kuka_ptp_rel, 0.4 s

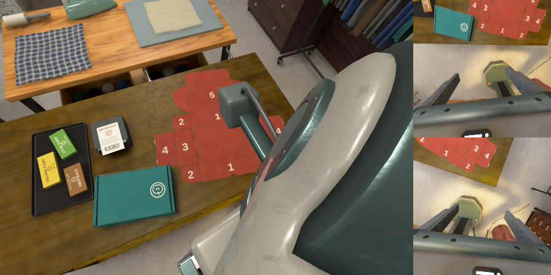R joints 100 47 -83 125 -76 98 -101, 477 -213 391, 0 0 -100, 0 -100 0, 128. L joints 114 46 -94 110 110 -97 64, 542 238 462, 0 0 -100, 0 -100 0, 128. Torso joints 867. Base. Camera 567 296 781, 33 -26 -91, -53 -85 5

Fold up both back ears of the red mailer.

R: PTP_REL {A1 -0.23, A2 -0.49, A3 -0.21, A4 -0.95, A5 -0.26, A6 0.05, A7 -0.50}
L: PTP_REL {A1 -0.40, A2 -0.02, A3 -0.16, A4 -0.88, A5 -0.27, A6 0.00, A7 -0.87}
SET_base({forward 24.5, left 20.2, turn_left -1.93})
